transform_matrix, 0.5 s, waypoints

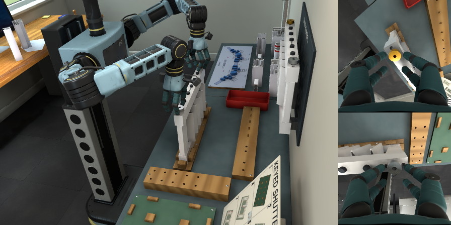R 425 -201 254, -8 0 -100, -7 -100 0, 38, tips 19 -27 131, 19 27 131, -19 26 131, -19 -26 130. L 431 126 254, -4 -7 -100, 86 -50 0, 33, tips 19 25 131, 19 -25 131, -19 -24 131, -19 24 131. Base. Camera 733 -1052 834, -30 77 -56, 95 30 -10
right matrix: 0.995 -0.065 -0.081 0.425 -0.065 -0.998 0.004 -0.201 -0.082 0.002 -0.997 0.254; gripper: 0.038; thumb: 0.019 -0.027 0.131; index: 0.019 0.027 0.131; middle: -0.019 0.026 0.131; ring: -0.019 -0.026 0.130
left matrix: 0.502 0.864 -0.041 0.431 0.861 -0.503 -0.073 0.126 -0.084 0.002 -0.996 0.254; gripper: 0.033; thumb: 0.019 0.025 0.131; index: 0.019 -0.025 0.131; middle: -0.019 -0.024 0.131; ring: -0.019 0.024 0.131
base: 0.000 0.000 0.000

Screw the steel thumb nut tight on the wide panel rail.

right matrix: 0.292 0.956 -0.024 0.438 0.953 -0.293 -0.079 -0.220 -0.082 0.000 -0.997 0.254; ring: -0.019 -0.026 0.131
left matrix: -0.717 0.694 0.063 0.453 0.691 0.720 -0.063 0.128 -0.089 -0.002 -0.996 0.254; thumb: 0.019 0.026 0.131; index: 0.019 -0.024 0.131
base: 0.001 0.000 0.000
